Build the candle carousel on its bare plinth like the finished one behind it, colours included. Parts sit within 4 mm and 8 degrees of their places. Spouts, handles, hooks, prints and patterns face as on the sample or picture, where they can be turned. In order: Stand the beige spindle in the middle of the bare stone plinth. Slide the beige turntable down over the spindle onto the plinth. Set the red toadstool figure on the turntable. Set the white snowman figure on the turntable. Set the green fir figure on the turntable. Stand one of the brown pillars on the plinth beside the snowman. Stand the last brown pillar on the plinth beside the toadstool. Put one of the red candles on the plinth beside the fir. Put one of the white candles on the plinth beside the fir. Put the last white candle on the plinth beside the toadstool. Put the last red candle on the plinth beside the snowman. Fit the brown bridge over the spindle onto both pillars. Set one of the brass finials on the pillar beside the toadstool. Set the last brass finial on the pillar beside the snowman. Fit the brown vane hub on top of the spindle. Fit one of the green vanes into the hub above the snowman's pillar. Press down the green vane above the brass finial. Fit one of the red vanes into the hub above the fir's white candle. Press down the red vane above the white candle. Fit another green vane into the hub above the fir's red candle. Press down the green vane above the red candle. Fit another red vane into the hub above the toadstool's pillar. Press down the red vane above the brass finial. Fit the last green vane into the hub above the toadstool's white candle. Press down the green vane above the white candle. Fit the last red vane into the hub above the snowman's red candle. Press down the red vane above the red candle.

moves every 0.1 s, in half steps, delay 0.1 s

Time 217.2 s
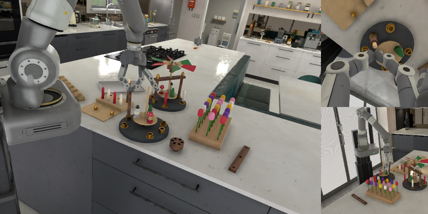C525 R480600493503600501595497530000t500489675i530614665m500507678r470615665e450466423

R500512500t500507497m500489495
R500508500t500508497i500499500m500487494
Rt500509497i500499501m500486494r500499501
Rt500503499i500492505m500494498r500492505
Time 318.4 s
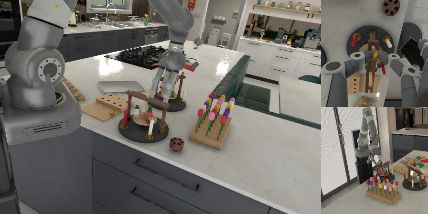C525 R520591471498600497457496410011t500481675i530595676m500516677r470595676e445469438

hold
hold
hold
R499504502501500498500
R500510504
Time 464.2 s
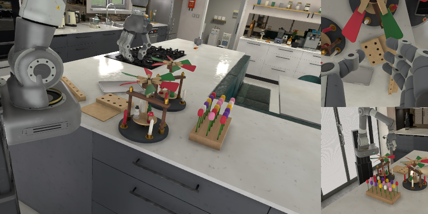C525 R480565507500600500418500443038t500468676i530530678m500529678r470530678e437463425

R525504476e523502479
R527504472e524502477
R528506471e525502476
R531506470e526504474
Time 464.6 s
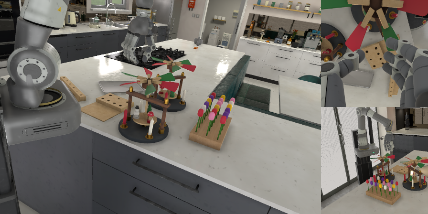C525 R485566501500600500418500443038t500468676i530530678m500529678r470530678e442463420

R531506470e527506472
R529506469e528506471
R534508462e531506465
R542510453e536510459
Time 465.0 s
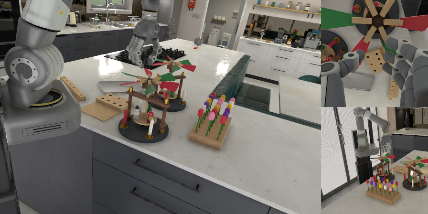C525 R492567494500600500418500443038t500468676i530530678m500529678r470530678e448464413

R547514449e541512455
R537516460e534512465
R523518475e522508481
R510512488e510504492
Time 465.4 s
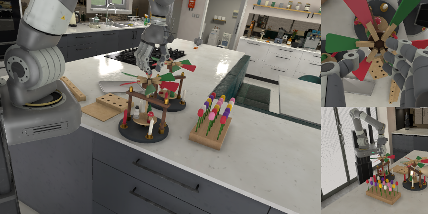C525 R501570485500600500418500443038t500468676i530530678m500529678r470530678e455466404

hold
hold
hold
hold
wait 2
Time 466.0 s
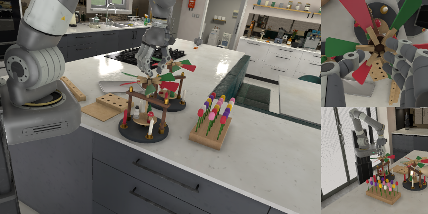C525 R502571484500600500418500443038t500468676i530530678m500529678r470530678e457467403

R500510500
R499520502
R499522502
R500520500
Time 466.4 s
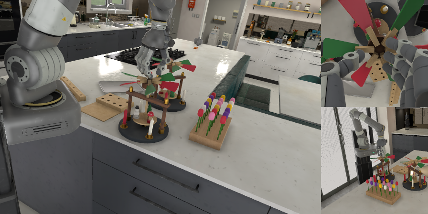C525 R502574484500600500418500443038t500468676i530530678m500529678r470530678e458467404

R498516499
R501512498500502500500
R503508499500504500500
R506510499500506500500
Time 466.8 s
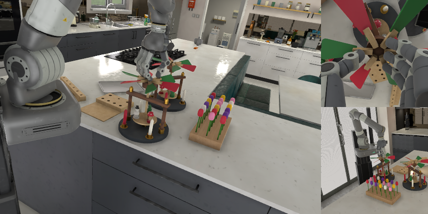C525 R502576484500600500417500444038t500468676i530530678m500529678r470530678e460468404

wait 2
Rm500501501
hold
Rm500502501
hold
R500510500501502498500
R499510497
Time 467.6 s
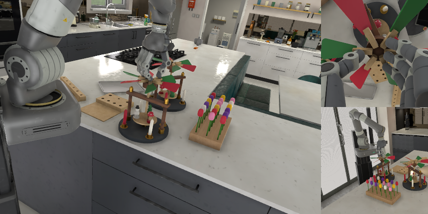C525 R502576484500600500416500446038t500468676i530530678m500529678r470530678e460468404

R497510493501502498500i500501501r500501501
R498508496m500503501
R498506499
R500504500
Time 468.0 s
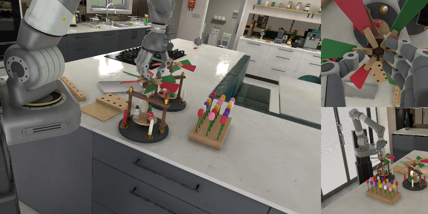C525 R502576483501600500415501447038t500468676i530530678m500529678r470530678e458468404

R501502498t500501499r500501500
R499498497
R498492499
R500482500m500500499
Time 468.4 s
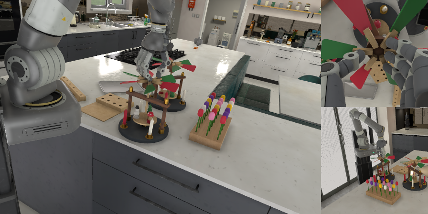C525 R502576483501600500415501447040t500469675i530531679m500531679r470531678e458467404

R500476500t500499501m500499500r500499500
R500482500
Rm500499500
Ri500499499
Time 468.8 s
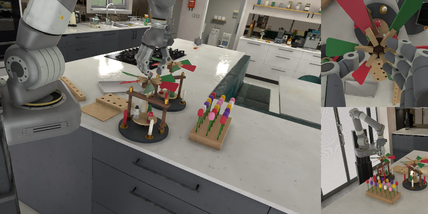C525 R502572483501600500415501447040t500468676i530531679m500531679r470530678e455466403

hold
hold
R500496500e503502495
R500490500e506504490
R501488498e508504488
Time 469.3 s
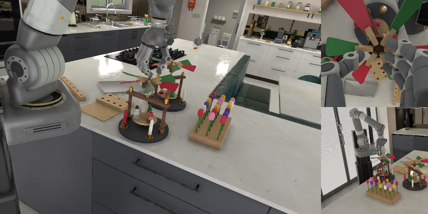C525 R502571483501600500415501447039t500468676i530530678m500530678r470530678e456467402

R501490498e506504490
R500494500
hold
hold
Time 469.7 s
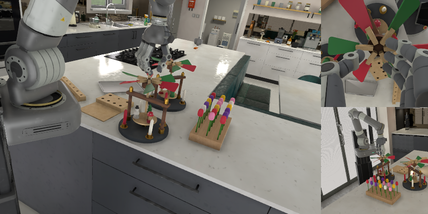C525 R502570483501600500415501447039t500468676i530530678m500530678r470530678e457467401

hold
Ri500501501r500501500
Rt500491503i500515504m500508502r500513503
Rt500472506i500544503m500528505r500545503
Rt500452503i500567494m500542503r500568494
Rt500450497i500569482m500550497r500569482
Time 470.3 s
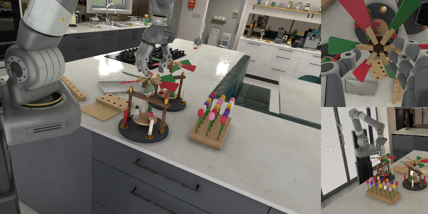C525 R502570483501600500415501447071t500453681i530557683m500547683r470557683e457467401

Rt500463494i500547481m500535495r500546481
Rt500481495r500523487
Rt500490497i500514490r500512491
Ri500510492m500502499r500510493
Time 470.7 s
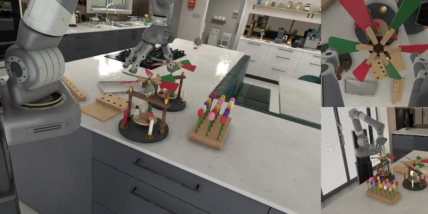C525 R502570483501600500415501447152t500411677i530616664m500589679r470615664e457467401

Rt500498499
Rr500505496e517508487
Re535516475
Re542522472
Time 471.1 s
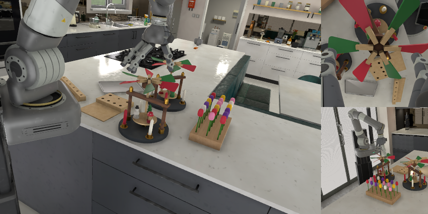C525 R501569483501600500415501447152t500408676i530624657m500590678r470624657e458468400

Re543526473
Re545528474
Re545530474
Re546532477
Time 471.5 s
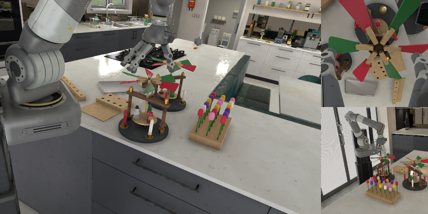C525 R502569483501600500415501447152t500408676i530624657m500590678r470625657e468473394

Re544534478
Re543536480
Re545538481
Re544540483
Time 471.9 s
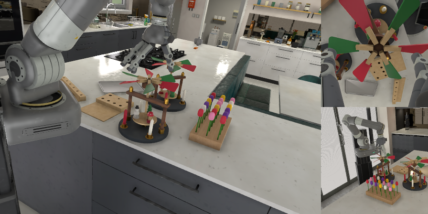C525 R502569483501600500415501447152t500408676i530624657m500590678r470625657e477481389

Re542542486
Re541544488
Re541544491
Re539546494
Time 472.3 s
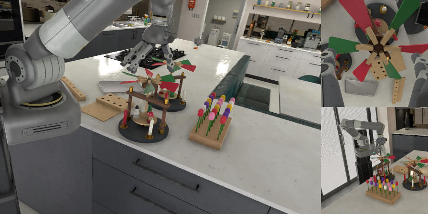C525 R502569483501600501415501447152t500408676i530624657m500590678r470625657e487490386

Re537546495
Re535546496
Re534548498
Rt500501500m500499500e532548502
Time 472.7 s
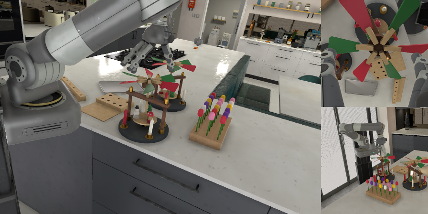C525 R502569483501600501415501447152t500408676i530624657m500590678r470625657e495501384

R499494502500502500500t500509500m500490500
R498482503502506501500t500512500m500488500
R491472506507516504500t500511500m500489500
R485468512513532506500t500509499m500489499
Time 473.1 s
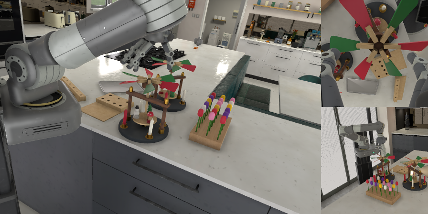C525 R501567484500600502413501450139t500417677i530624657m500579678r470625657e499506384

R480472516519544507500t500507500m500489500
R474478519523550508500t500506500m500489500
R471486520525554506500t500506500m500488500e513540468
R470492517526556504500t500507499m500488500e511542467
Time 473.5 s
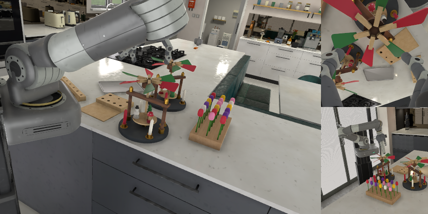C525 R496561488498598517401501484118t500426677i530624657m500566678r470625657e500509380

R469496516528554501500t500508499m500488500e506536468
R465498514527554498500t500508499m500488500e503526473
R464502512527556496500t500509500m500488500e501514484
R465504514524556492500t500509500m500488500e497496493
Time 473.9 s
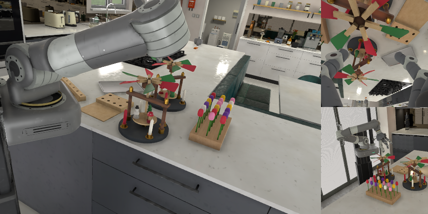C525 R489560492511593535404501527094t500434676i530624657m500552678r470625657e501517373

R464508512524554489500t500510500m500488500e493480507
R460510510522554488500t500510500m500488500e491464525
R460512510521554485500t500510500m500488500e486444548
R461514509520554484500t500510500m500488500
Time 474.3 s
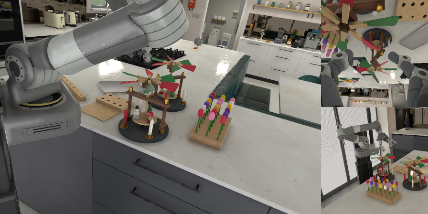C525 R482562494536584541423501564069t500445676i530624657m500537678r470625657e500512376

R460518508516554482500t500512500m500495500
R458522506513554480500t500512500m500495500
R461520506512548481500t500512500
R467518503508538484500t500512500
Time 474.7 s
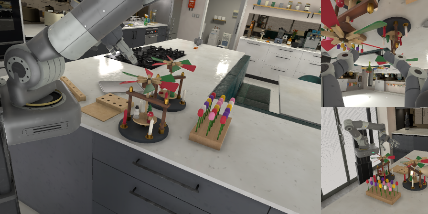C525 R473566496563572530456501590048t500457676i530625657m500529678r470625657e491492397

R474518500506532487500t500512500
R477520499505530489500t500502499i500499501m500495499r500499501
R476522501502528489500t500503500i500500499m500499500r500500501
R476526501499524490500t500502500i500499500m500498500e436476582
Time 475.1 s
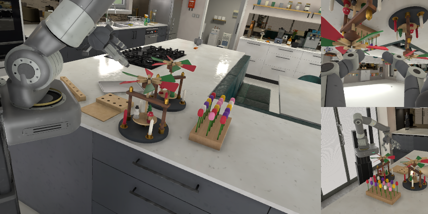C525 R468570496576563516480500598035t500467676i530624657m500525678r470624657e477480419

R477526499501524491500t500506499i500497502m500494498r500496503
R478526498502524489500t500501500i500501499m500501500r500499500
R478540498501520491500t500502500i500501500r500503497
R475558498500516493500i500502499m500505501r500505496
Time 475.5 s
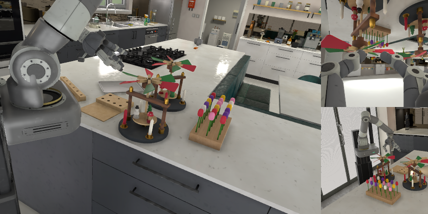C525 R463576495583556501499499600030t500470675i530623658m500523677r470619662e464477438

R481558497
R489544498500502500500r500504496
R497524498r500502498
R499508497499500502500r500501499
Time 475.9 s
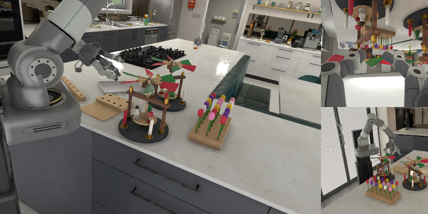C525 R460587495584554496505499600033t500471676i530625657m500527678r470624657e462485455

hold
hold
R510504499e513508499
R519512500
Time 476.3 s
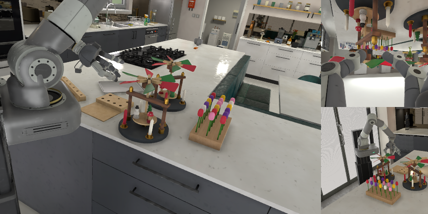C525 R460588495584554496505500600033t500471676i530625657m500527678r470625657e462485455

R529520499
R535522496
R540524497
R540524497
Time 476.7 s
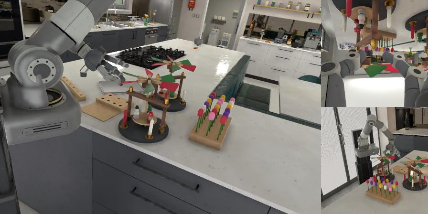C525 R468593494584554496505500600033t500471676i530625657m500527678r470625657e468488454

R540526497
R537524498
R530518498
R522514500
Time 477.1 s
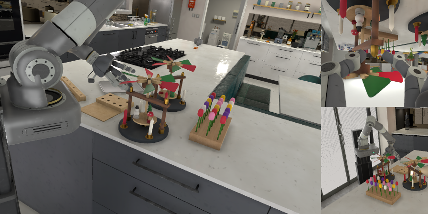C525 R475598494584554496505500600033t500471676i530625657m500527678r470625657e471490453

R510508499
hold
hold
Rt500504500m500496500
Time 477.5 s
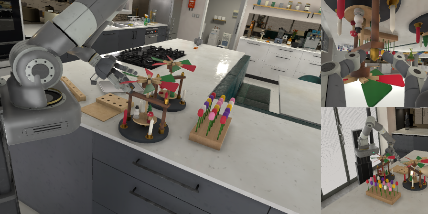C525 R477599494584554496505500600033t500471676i530625657m500527678r470625657e472491453

hold
Rt500504500m500496500
Rt500504500m500496500
Rt500504500m500496500
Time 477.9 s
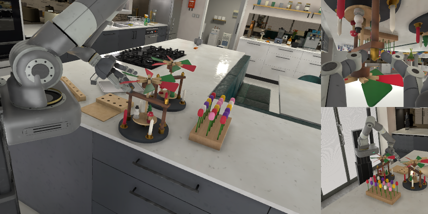C525 R477599494584554496505500600025t500475676i530625657m500523678r470625657e472491453

Rt500504500m500496500
Rt500504500m500496500
Rt500504500m500496500
Rt500504500m500495500
Rt500501500m500498499
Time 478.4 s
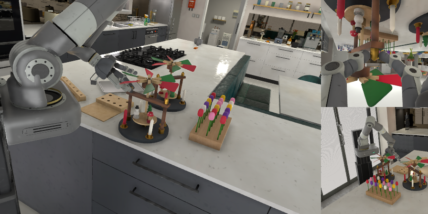C525 R477599494584554496505500600016t500479676i530625657m500518678r470625657e472491453

Rt500503498i500497503m500493497r500496503
Rt500507497i500493506m500488495r500493506
Ri500493506m500487495r500493506
Rt500508497i500492506r500492506
Ri500492506r500492506
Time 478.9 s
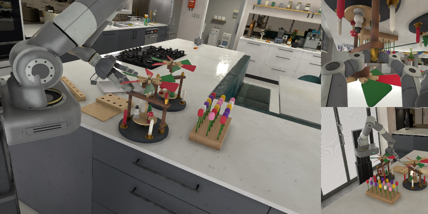C525 R477599494584554496505500600013t500480675i530619662m500517678r470619662e472491453

Ri500492506r500492506
Ri500492505r500492505
Ri500492505r500492505
Ri500493504r500492505
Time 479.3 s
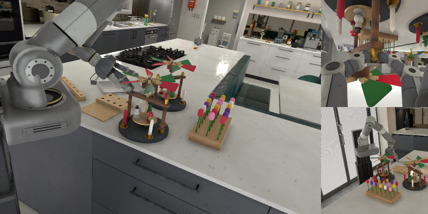C525 R477599494584554496505500600013t500480675i530608670m500517678r470608670e472491453

R499498497i500493504r500492505
R499498494
R499500494t500506498m500491497r500498501
Rt500502499i500501499m500497499r500502499e507504500
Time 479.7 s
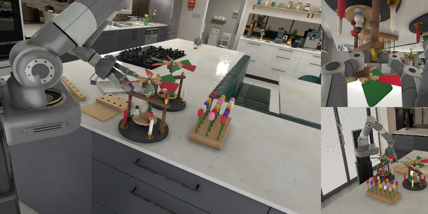C525 R477599493584554496505500600013t500480675i530601674m500517678r470600674e472491452

Rt500499500i500504498m500501500r500504498
Rt500498500m500502500
Rt500496500i500502499m500503500
Rt500495500m500504500
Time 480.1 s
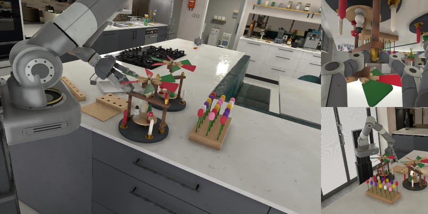C525 R477599493584554496505500600016t500479675i530604672m500519678r470603673e473491452

Rt500494500i500510494m500507500r500510493
Rt500495500i500514490r500515489
Ri500512491r500516488
Rr500512491
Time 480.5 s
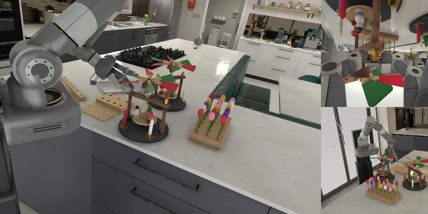C525 R477599493584554496505500600028t500473675i530613667m500525678r470611668e473491452

Ri500506495r500508494
hold
hold
R487490501r500501499
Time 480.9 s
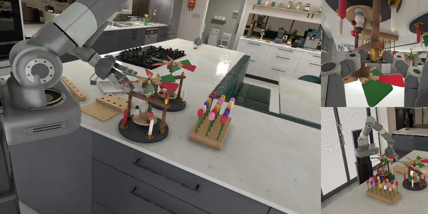C525 R477599493584554496505500600031t500472675i530615666m500526678r470624658e473491452

R471482501i500506495
R454472502
R444464502
R441460503i500505496r500502498
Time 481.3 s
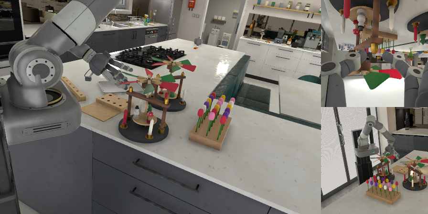C525 R469594493584554496504500600031t500472675i530617664m500526678r470623658e470489453

R444460502i500505496e472484503
R463458502i500505496
R486452500500504500500i500505495
R507444493500516500500
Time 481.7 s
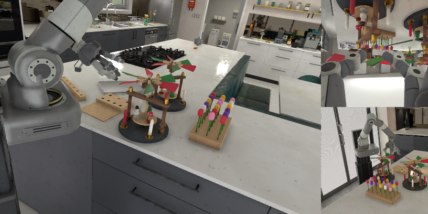C525 R459585494584554496505500600031t500472675i530621660m500526678r470623659e463484453

R522438488501532503500i500504496
R533444485501548503500i500503497e497482472
R542454482501558503500i500503497e503494488
R548466481501562503500e506500494
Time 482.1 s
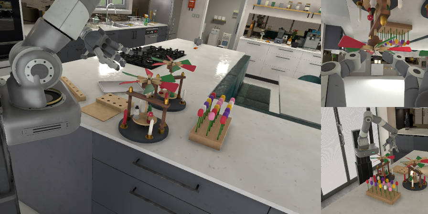C525 R464572490578556473532499595031t500472675i530620661m500526678r470623659e461478445

R550472482501564503500i500503497e510506499
R550478482501564503500i500503497e513510501
R551482480502564501500i500506495e518512502
R551486480502562501500e518512502
